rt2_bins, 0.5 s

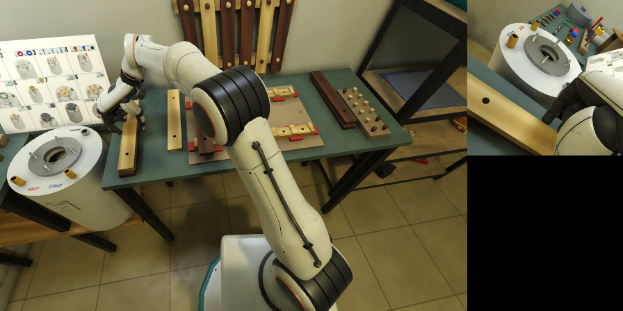R 546 517 40, 0 -1 -100, -17 98 -1, 36, tips 21 27 176, 21 106 178, 9 62 105, -14 57 94, -30 55 85. Camera 14 156 603, 58 -2 -82, -3 -100 0

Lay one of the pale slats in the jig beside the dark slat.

0 128 128 127 128 128 128 232 129 140 126 130 117 126 128 128 125 128 128 125 128 129 126
